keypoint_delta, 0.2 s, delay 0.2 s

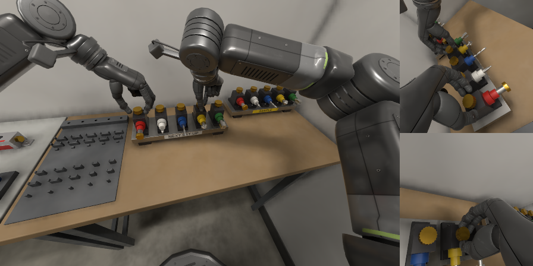R 22 254 376, 0 100 1, 27 -1 96, 15, tips 9 31 124, 25 62 125, 6 60 123, -10 42 56, -22 41 51. L -170 252 328, 0 100 0, -98 0 -21, 33, tips 16 -23 125, 24 -71 125, 6 -71 125, -10 -40 66, -21 -39 59. Base. Head -15 31. Camera 360, 5 72 69, 100 -7 0

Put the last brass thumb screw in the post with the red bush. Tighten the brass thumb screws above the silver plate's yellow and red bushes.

R498500501516500490484501506t499497500i500501500m500507501r500500501l500500500 L499501500505499502496499500t500500500i500500500m500499500r500500500l500500501 B500500500
